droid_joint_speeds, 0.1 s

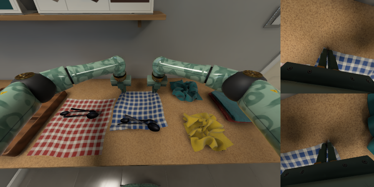R joints 98 17 -94 70 106 -91 82, 639 -94 836, 18 1 -98, -1 -100 -2, 6. L joints 96 19 -91 71 105 -94 81, 639 109 838, 18 0 -98, 0 -100 0, 6. Torso joints 231. Base. Head 0 46. Camera 195 0 1265, 70 0 -72, 0 -100 0

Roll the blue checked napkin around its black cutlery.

[0.00, 0.03, 0.00, 0.02, 0.01, -0.01, -0.01, 0.89, -0.02, 0.02, 0.00, -0.01, 0.00, 0.00, -0.03, 0.89, 0.000, 0.000, 0.000, 0.00, 0.00, 0.00]
